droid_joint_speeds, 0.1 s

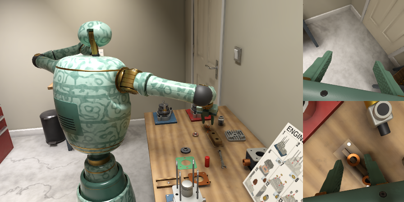R joints 65 79 -76 103 93 -69 -144, 469 -442 47, 27 4 -96, 18 -98 0, 41. L joints 46 96 -23 126 -123 72 16, 482 413 307, 70 -3 -72, -4 -100 -1, 79. Torso joints 298. Base. Camera -711 -938 691, 74 56 -37, 59 -81 -6

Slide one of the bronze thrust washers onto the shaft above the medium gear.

[-0.13, -0.07, -0.05, -0.09, -0.15, 0.20, -0.04, 0.72, 0.01, 0.02, -0.01, 0.01, 0.01, -0.02, 0.01, 0.28, 0.000, 0.000, 0.000, 0.00]
